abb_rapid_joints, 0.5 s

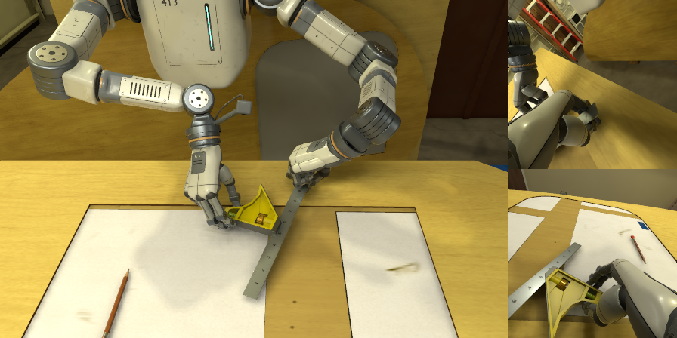R joints 83 7 -105 99 -144 74 -47, 454 117 43, 10 42 -90, 95 -30 -3, 23, tips 15 29 123, 24 68 125, 7 66 126, -10 43 56, -22 42 51. L joints 33 55 -26 88 99 -101 -91, 373 265 37, 3 -2 -100, 35 94 0, 0, tips 17 -52 118, 24 -53 123, 7 -52 120, -10 -41 57, -22 -41 52. Torso joints 621. Camera 945 215 599, -74 -8 -67, -6 100 -5
T_ROB_R: MoveAbsJ [82.9,6.8,-104.8,98.7,-143.6,73.5,-47.4], vmax, fine, tool0;
T_ROB_R: g_MoveTo 23.0;
T_ROB_R: Set_thumb [15.0,28.8,123.2];
T_ROB_R: Set_index [23.9,67.8,124.6];
T_ROB_R: Set_middle [7.5,65.8,126.1];
T_ROB_R: Set_ring [-10.0,43.0,55.9];
T_ROB_R: Set_little [-21.8,41.6,51.2];
T_ROB_L: MoveAbsJ [33.3,55.4,-26.4,87.9,98.7,-100.8,-91.1], vmax, fine, tool0;
T_ROB_L: g_MoveTo 0.0;
T_ROB_L: Set_thumb [16.8,-52.4,118.5];
T_ROB_L: Set_index [23.7,-52.9,123.0];
T_ROB_L: Set_middle [6.8,-52.2,120.2];
T_ROB_L: Set_ring [-9.6,-40.9,57.3];
T_ROB_L: Set_little [-21.5,-40.9,52.0];
Set_torso [621.4];

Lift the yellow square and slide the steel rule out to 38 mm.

T_ROB_R: MoveAbsJ [85.6,7.2,-102.7,100.7,-140.8,75.7,-48.4], vmax, fine, tool0;
T_ROB_R: g_MoveTo 8.3;
T_ROB_R: Set_thumb [19.9,68.2,103.8];
T_ROB_R: Set_index [20.6,43.7,114.6];
T_ROB_R: Set_middle [5.5,45.8,117.1];
T_ROB_R: Set_ring [-10.1,43.3,55.6];
T_ROB_R: Set_little [-21.4,41.6,51.2];
T_ROB_L: MoveAbsJ [34.0,55.7,-26.1,88.6,99.2,-101.5,-90.2], vmax, fine, tool0;
T_ROB_L: Set_thumb [19.1,-74.9,105.1];
T_ROB_L: Set_index [18.3,-31.8,112.5];
T_ROB_L: Set_middle [4.9,-42.7,115.1];
T_ROB_L: Set_ring [-10.0,-42.8,55.8];
T_ROB_L: Set_little [-21.5,-41.8,51.0];
